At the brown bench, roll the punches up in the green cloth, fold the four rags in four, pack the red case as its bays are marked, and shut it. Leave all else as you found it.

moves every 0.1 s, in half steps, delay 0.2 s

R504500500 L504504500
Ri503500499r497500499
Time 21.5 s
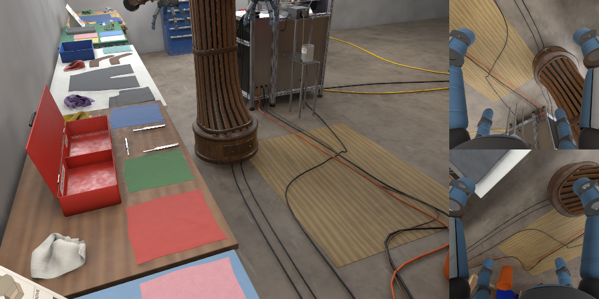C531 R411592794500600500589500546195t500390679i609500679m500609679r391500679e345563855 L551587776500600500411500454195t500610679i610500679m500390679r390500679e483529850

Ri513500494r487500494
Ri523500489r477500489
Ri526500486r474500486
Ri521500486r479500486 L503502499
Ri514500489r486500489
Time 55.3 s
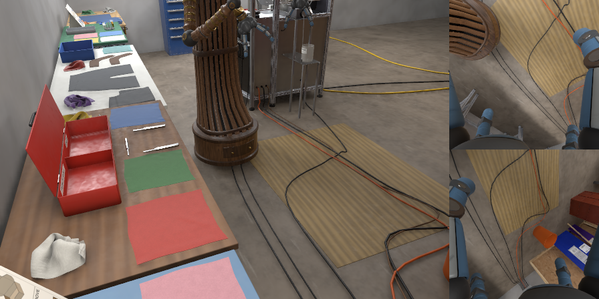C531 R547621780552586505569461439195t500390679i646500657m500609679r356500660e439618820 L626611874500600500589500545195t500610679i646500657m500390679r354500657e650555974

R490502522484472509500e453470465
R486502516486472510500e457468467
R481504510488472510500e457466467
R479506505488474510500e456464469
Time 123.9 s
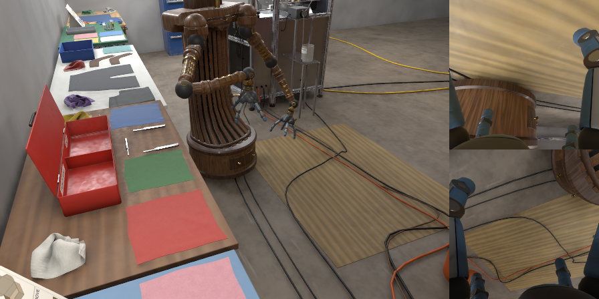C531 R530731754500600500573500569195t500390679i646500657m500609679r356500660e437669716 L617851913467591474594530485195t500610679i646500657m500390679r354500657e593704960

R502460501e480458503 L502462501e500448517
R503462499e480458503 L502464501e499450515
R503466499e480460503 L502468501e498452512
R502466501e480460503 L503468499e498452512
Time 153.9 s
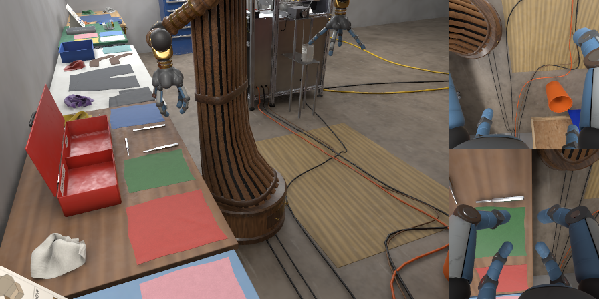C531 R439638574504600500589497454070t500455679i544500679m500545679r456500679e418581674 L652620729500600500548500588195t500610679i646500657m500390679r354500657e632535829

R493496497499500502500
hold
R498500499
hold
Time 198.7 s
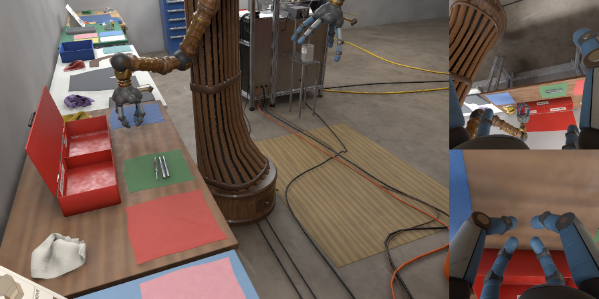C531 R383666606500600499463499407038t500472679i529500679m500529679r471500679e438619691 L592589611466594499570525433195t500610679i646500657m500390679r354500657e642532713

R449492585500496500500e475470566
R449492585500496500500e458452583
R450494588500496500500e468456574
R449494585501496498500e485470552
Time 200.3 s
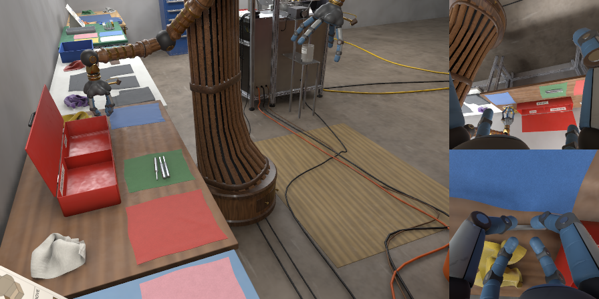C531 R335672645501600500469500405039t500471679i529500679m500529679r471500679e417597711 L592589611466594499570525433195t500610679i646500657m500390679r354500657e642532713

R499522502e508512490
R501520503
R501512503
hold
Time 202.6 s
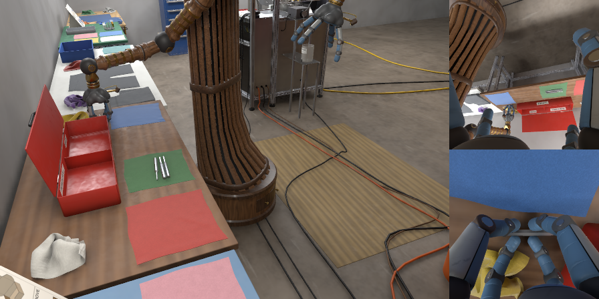C531 R332681645500600500469500405026t500478679i523500679m500523679r477500679e416598706 L592589611466594499570525433195t500610679i646500657m500390679r354500657e642532713

Rt500504497i494501496m501493496r507499496
Rt500508494i488501492m501486492r514498492
Rt500511493i484501490m501483490r518498489
Ri487502493m502486492r515497491
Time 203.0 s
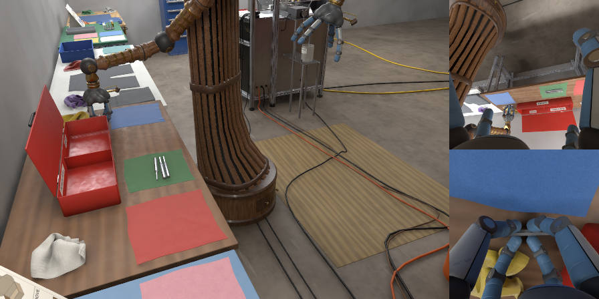C531 R332681645500600500469500405020t500480679i520499678m499520678r479501679e416598706 L592589611466594499570525433195t500610679i646500657m500390679r354500657e642532713

Rt500506497i491503495m502491495r509497495
Ri490503495m503490495r510497495
Rt500506497i489503494m503489494r511497494
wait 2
R501496503
R501490503
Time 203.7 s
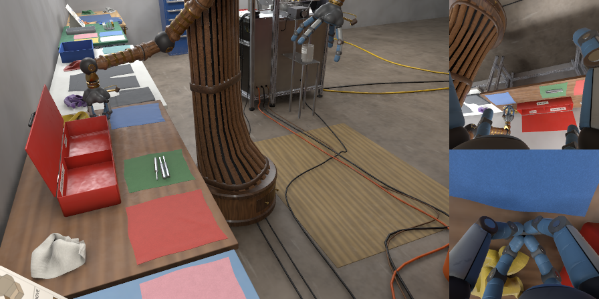C531 R332681645500600500469500405011t500485676i515497676m497515676r484503676e416598706 L592589611466594499570525433195t500610679i646500657m500390679r354500657e642532713

R500484504
R500482504
R500482504
R503482503
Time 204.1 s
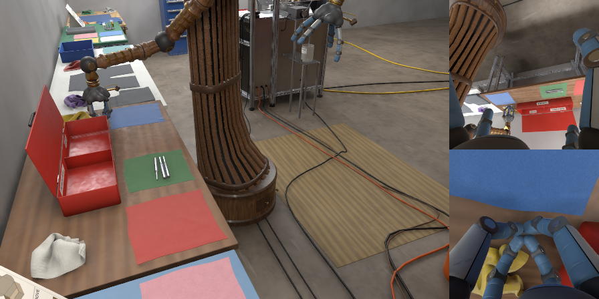C531 R333679645500600500469500405010t500485676i515496675m497515676r484503676e416598707 L592588611466594499570525433195t500610679i646500657m500390679r354500657e642532713

R515482506
R529482509
R534480511
R534478513
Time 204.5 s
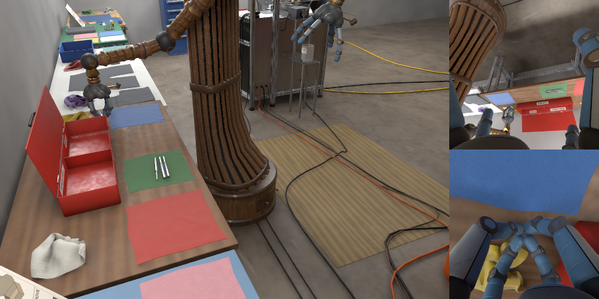C531 R335675646500600500469500405010t500485676i515496675m497515676r484503676e417598709 L592588611466594499570525433195t500610679i646500657m500390679r354500657e642532713

R536480513
R539482510
R546484498
R559488486e533526502
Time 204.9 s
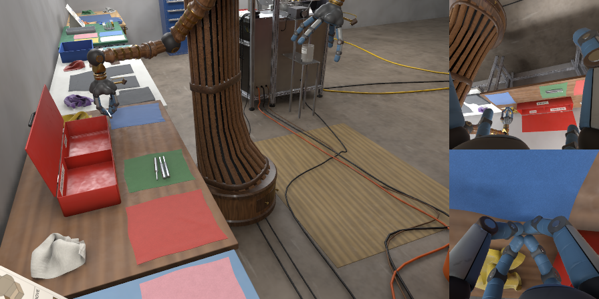C531 R343671648500600500469500405010t500485676i515496675m497515676r484503676e422601714 L593588611466594499570525433195t500610679i646500657m500390679r354500657e642532713

R567492480
R568492478
R565492480
R564492477
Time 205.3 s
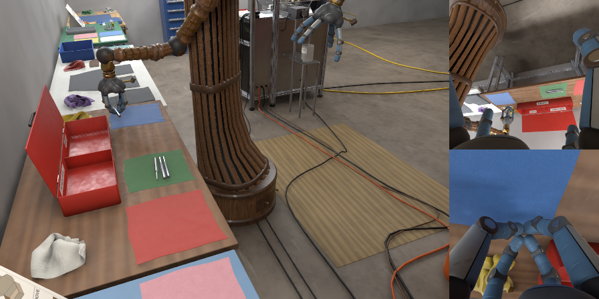C531 R356669644499600500469500405010t500485676i515496675m497515676r484503676e430607716 L592589611466594499570525433195t500610679i646500657m500390679r354500657e642532713

R557496457501502498500
R551500432
R547500419501504498500e497518450
R545500419e499518446
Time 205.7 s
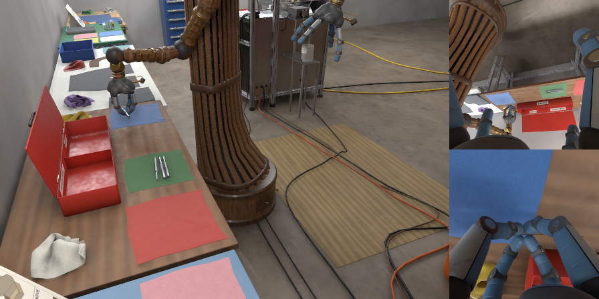C531 R370668636500600500468500405010t500485676i515496675m497515676r484503676e437611715 L593588611466594499570525433195t500610679i646500657m500390679r354500657e642532713

R547500419500504500500
R546498421500504500500
R548498422498504499500
R546498423498504499500
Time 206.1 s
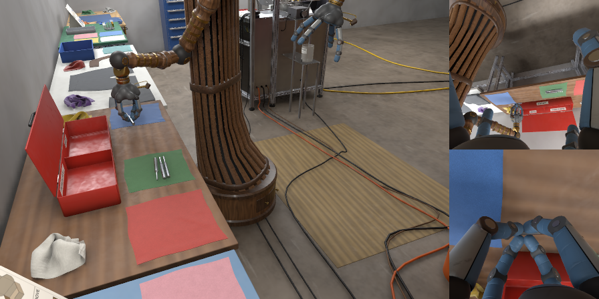C531 R380668617500600501465501406010t500485676i515496675m497515676r484503676e436615704 L592589611466594499570525433195t500610679i646500657m500390679r354500657e642532713

R546500421
R544500427498502499500
R527500457
R509498488
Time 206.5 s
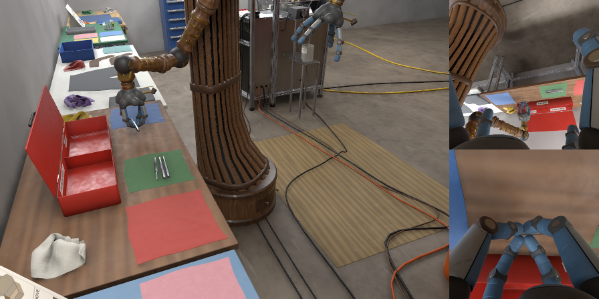C531 R390668600500600501463501407010t500485676i515496675m497515676r484503676e434616693 L592588611466594499570525433195t500610679i646500657m500390679r354500657e642532713

hold
hold
hold
R499498502500502500500
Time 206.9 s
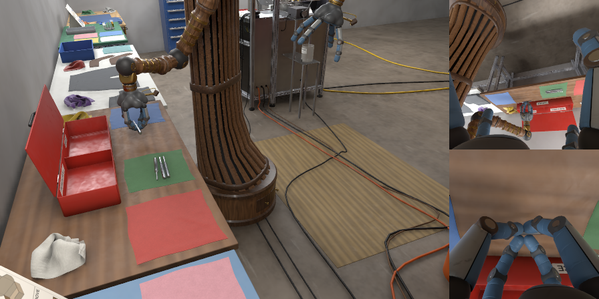C531 R393668596501600500462500407010t500485676i515496675m497515676r484503676e434616690 L592588611466594499570525433195t500610679i646500657m500390679r354500657e643532713

R511498483
R530498449500502500500
R543498426499504502500
R546498421499504502500e494500436
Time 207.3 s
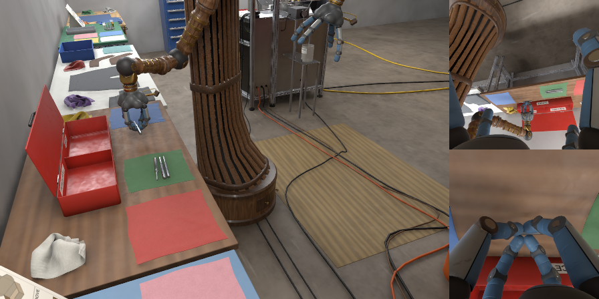C531 R394668593501600500461500408010t500485676i515496675m497515676r484503676e434616689 L592588611466594499570525433195t500610679i646500657m500390679r354500657e642532713

R546498421500504500500
R548500422
R546498423497504501500
R546498423
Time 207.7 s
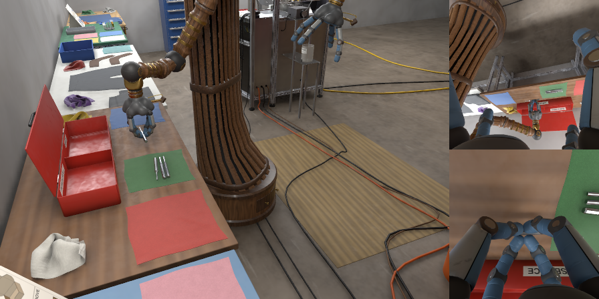C531 R404668575500600501458501409010t500485676i515496675m497515676r484503676e431616675 L593589611466594499570525433195t500610679i646500657m500390679r354500657e642532713

R546498421498504499500
R546498421498504499500
R546498421497504501500
R546496421497504501500e505482425
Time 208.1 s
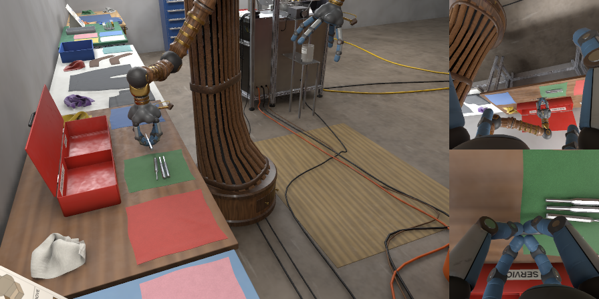C531 R415669557500600501456501410010t500485676i515496675m497515676r484503676e429613661 L592588611466594499570525433195t500610679i646500657m500390679r354500657e643532713

R546496421e508480422
R546498421498504499500
R539500436
R523504462
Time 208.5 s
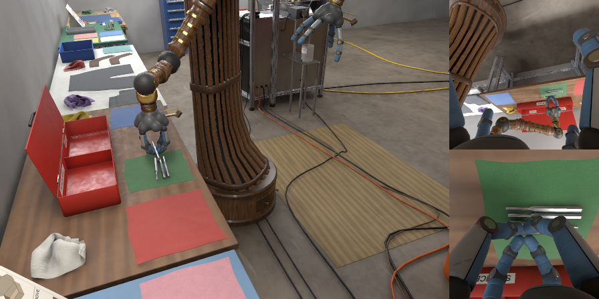C531 R425669539500600501453501412010t500485676i515496675m497515676r484503676e429608645 L593589611466594499570525433195t500610679i646500657m500390679r354500657e643532713

R512508479
R507510486
R508510484
R509510482
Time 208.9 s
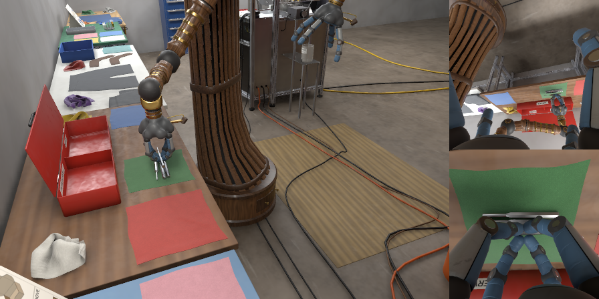C531 R431671530500600501452501412010t500485676i515496675m497515676r484503676e430605635 L592589611466594499570525433195t500610679i646500657m500390679r354500657e643532713

R509510486
R503510497
R499508502
R498506506
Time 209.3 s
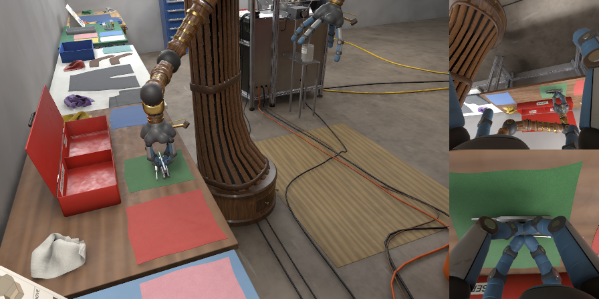C531 R433674526500600501452501412010t500485676i515496675m497515676r484503676e431604631 L593589611466594499570525433195t500610679i646500657m500390679r354500657e643532713

R499508504
R499508504
R501506503
hold
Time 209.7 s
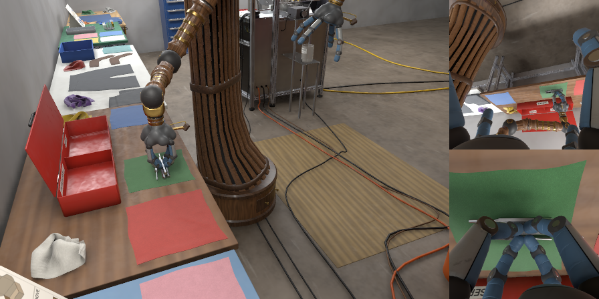C531 R432677526500600501452501412010t500485676i515496675m497515676r484503676e432604631 L592588611466594499570525433195t500610679i646500657m500390679r354500657e643532713

hold
hold
hold
R499500502
hold
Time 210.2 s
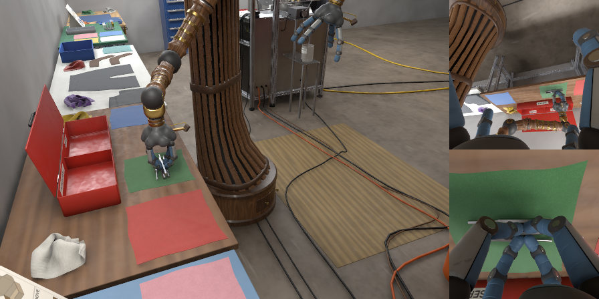C531 R432677526500600500452500412010t500485676i515496675m497515676r484503676e432604631 L592589611466594499570525433195t500610679i646500657m500390679r354500657e643532713

hold
hold
R499500504t500505497r511496494
Rt500502499i494504497m503494496r507496496
Rt500496502i502504501m503502501r498496501
